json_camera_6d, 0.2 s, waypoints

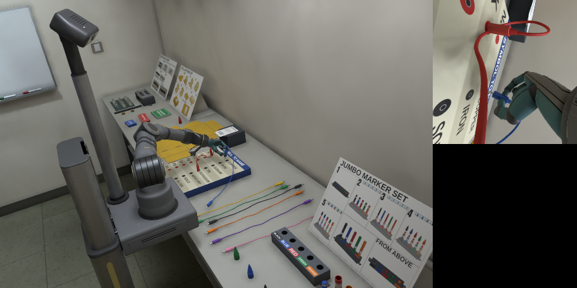R 53 46 1891, 74 65 -20, 57 -44 69, 2, tips 16 28 91, 16 48 92, 6 38 52. Base. Camera 981, -14 -88 -45
{"arm": {"position": [0.053, 0.046, 1.891], "rotation": [-0.359, 0.620, 0.697, 0.572, -0.444, 0.690], "gripper": 0.002, "thumb": [0.016, 0.028, 0.091], "index": [0.016, 0.048, 0.092], "middle": [0.006, 0.038, 0.052]}, "base": [0.000, 0.000, 0.000]}

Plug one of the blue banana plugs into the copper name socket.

{"arm": {"position": [0.054, 0.049, 1.893], "rotation": [-0.359, 0.620, 0.698, 0.572, -0.444, 0.689], "gripper": 0.000, "thumb": [0.016, 0.035, 0.087], "index": [0.017, 0.041, 0.089], "middle": [0.005, 0.038, 0.052]}, "base": [0.000, 0.000, 0.000]}
